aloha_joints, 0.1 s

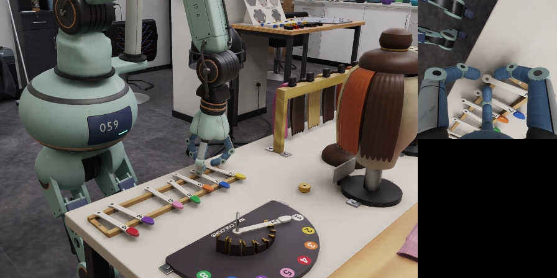R joints -6 40 116 -1 24 9, 368 46 11, -15 -1 -99, 99 -5 -15, 29, tips 0 -22 132, 19 10 132, -22 13 132. Torso joints 274. Base. Camera 995 -644 448, -62 70 -36, 75 67 1
[-0.108, 0.699, 2.029, -0.010, 0.425, 0.165, 0.21, 0.000, -0.022, 0.132, 0.019, 0.010, 0.132, -0.022, 0.013, 0.132, 0.274, 0.000, 0.000, 0.000]

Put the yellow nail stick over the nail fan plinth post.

[-0.105, 0.674, 2.096, -0.023, 0.305, 0.122, 0.23, 0.000, -0.022, 0.133, 0.019, 0.011, 0.133, -0.024, 0.014, 0.133, 0.274, 0.000, 0.000, 0.000]
